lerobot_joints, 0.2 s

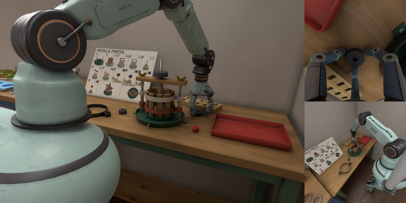R joints 20 58 72 3 45 -123, 574 -216 16, 0 0 -100, -19 98 0, 58, tips 0 -37 146, 32 19 146, -32 19 146. Torso joints 315. Base. Camera -321 -384 366, 86 39 -32, 42 -91 2
{"j1.pos": 20.3, "j2.pos": 57.9, "j3.pos": 72.3, "j4.pos": 2.5, "j5.pos": 45.3, "j6.pos": -123.1, "grip.pos": 41, "thumb_x.pos": 0.0, "thumb_y.pos": -37.2, "thumb_z.pos": 146.4, "index_x.pos": 31.8, "index_y.pos": 18.6, "index_z.pos": 146.2, "middle_x.pos": -31.8, "middle_y.pos": 18.5, "middle_z.pos": 146.4, "t1.pos": 315.0, "forward.pos": 0.0, "left.pos": 0.0, "turn_left.pos": 0.0}

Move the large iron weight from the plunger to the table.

{"j1.pos": 20.3, "j2.pos": 57.1, "j3.pos": 72.7, "j4.pos": 2.5, "j5.pos": 45.7, "j6.pos": -123.1, "grip.pos": 46, "thumb_x.pos": 0.0, "thumb_y.pos": -44.2, "thumb_z.pos": 146.4, "index_x.pos": 37.8, "index_y.pos": 21.6, "index_z.pos": 146.2, "middle_x.pos": -37.7, "middle_y.pos": 21.5, "middle_z.pos": 146.4, "t1.pos": 315.0, "forward.pos": -0.1, "left.pos": 0.2, "turn_left.pos": 0.0}
